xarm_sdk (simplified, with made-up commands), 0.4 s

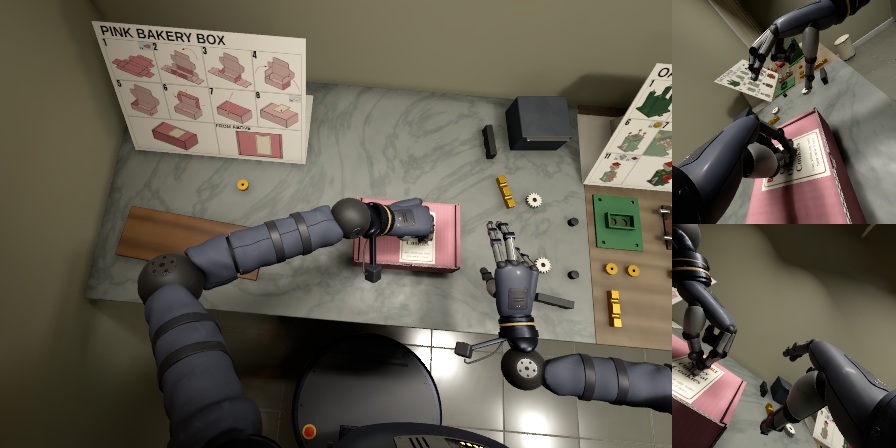R 436 -142 150, 76 9 -64, 64 8 77, 96, tips 15 -10 123, 24 104 125, 7 104 125, -10 40 66, -22 39 59. L 472 -9 84, 7 -25 -97, -25 93 -26, 0, tips 16 -55 120, 29 -53 125, 5 -45 120, -10 -42 60, -21 -40 55. Base. Camera 245 155 947, 26 1 -97, 10 -100 1
right.set_servo_cartesian([436.5, -142.0, 150.3, 129.8, 0.2, 97.2])
right.set_gripper_position(850)
right.move_thumb(14.6, -10.5, 123.5)
right.move_index(23.9, 103.9, 124.6)
right.move_middle(6.5, 104.4, 124.9)
right.move_ring(-9.7, 39.9, 65.7)
right.move_little(-21.5, 39.1, 59.4)
left.set_servo_cartesian([472.0, -9.3, 83.7, -165.0, 0.1, -164.9])
left.set_gripper_position(0)
left.move_thumb(16.1, -54.5, 119.8)
left.move_index(28.6, -53.3, 124.7)
left.move_middle(4.6, -45.0, 120.3)
left.move_ring(-10.1, -41.6, 60.2)
left.move_little(-21.4, -40.1, 54.6)
base.move(0.0, 0.0, 0.0)

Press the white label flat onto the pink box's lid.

right.set_servo_cartesian([469.9, -204.2, 159.9, 135.8, 0.2, 103.9])
right.move_thumb(14.6, -10.4, 123.5)
right.move_index(23.8, 104.2, 124.5)
right.move_middle(6.5, 104.6, 124.8)
right.move_ring(-9.8, 39.8, 65.7)
right.move_little(-21.3, 39.1, 59.1)
left.set_servo_cartesian([434.8, -10.6, 89.6, -165.0, 0.2, -165.0])
left.move_thumb(10.9, -45.7, 123.2)
left.move_index(27.6, -53.3, 124.2)
left.move_middle(4.0, -50.0, 123.4)
left.move_ring(-10.2, -41.6, 59.9)
left.move_little(-21.2, -40.1, 54.4)
